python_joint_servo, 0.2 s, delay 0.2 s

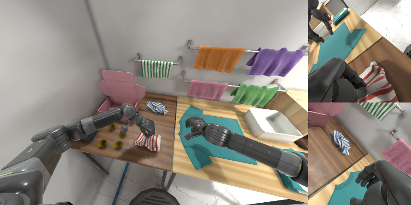R joints 53 51 -75 123 22 -63 62, 448 -139 902, 17 5 -98, 95 28 17, 32, tips 15 23 125, 21 70 125, 4 70 125, -13 71 121, -27 72 109. L joints 51 39 -67 93 88 -63 -53, 417 99 834, 1 0 -100, 7 100 0, 0, tips 14 -37 126, 21 -50 126, 4 -51 126, -12 -47 121, -28 -49 109. Torso joints 338. Base. Head 8 42. Camera 81 11 1435, 72 10 -68, 14 -99 0
right.servo_j([0.927, 0.893, -1.308, 2.139, 0.387, -1.097, 1.090])
right.gripper.move(0.032)
right.move_thumb(0.015, 0.023, 0.125)
right.move_index(0.021, 0.070, 0.125)
right.move_middle(0.004, 0.070, 0.125)
right.move_ring(-0.013, 0.071, 0.121)
right.move_little(-0.027, 0.072, 0.109)
left.servo_j([0.887, 0.680, -1.168, 1.620, 1.542, -1.093, -0.932])
left.gripper.move(0.000)
left.move_thumb(0.014, -0.037, 0.126)
left.move_index(0.021, -0.050, 0.126)
left.move_middle(0.004, -0.051, 0.126)
left.move_ring(-0.012, -0.047, 0.121)
left.move_little(-0.028, -0.049, 0.109)
torso.move(0.338)
base.move(0.000, 0.000, 0.000)
head.move(0.140, 0.735)

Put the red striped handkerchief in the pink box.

right.move_thumb(0.015, 0.023, 0.124)
right.move_middle(0.004, 0.069, 0.126)
left.servo_j([0.900, 0.687, -1.161, 1.638, 1.549, -1.109, -0.915])
left.move_thumb(0.016, -0.052, 0.121)
left.move_index(0.020, -0.041, 0.123)
left.move_middle(0.005, -0.048, 0.124)
left.move_ring(-0.012, -0.048, 0.121)
